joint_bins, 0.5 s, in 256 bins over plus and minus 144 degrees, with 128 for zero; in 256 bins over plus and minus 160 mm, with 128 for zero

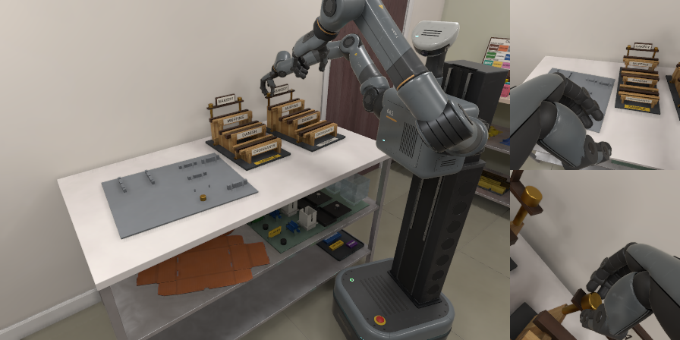R joints 11 129 -52 82 104 -37 41, 343 -826 216, -12 -11 -99, 51 -86 3, 24, tips 17 28 123, 25 68 124, 6 68 125, -13 41 61. L joints 100 56 -37 92 120 -89 47, 467 -3 522, -40 -34 -85, -76 64 10, 29, tips 17 -24 123, 26 -70 125, 6 -70 124, -15 -70 121. Torso joints 577. Base. Camera 885 899 728, -22 -85 -48, -96 27 -3

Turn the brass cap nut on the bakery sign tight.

155 122 112 113 160 119 61 69 128 127 128 128 128 128 128 126 128 128 128 132 128 128 128 128 128 128 128 77 128 128 128 128 128 128 128 128 128 128 128 128 128 128 128 128
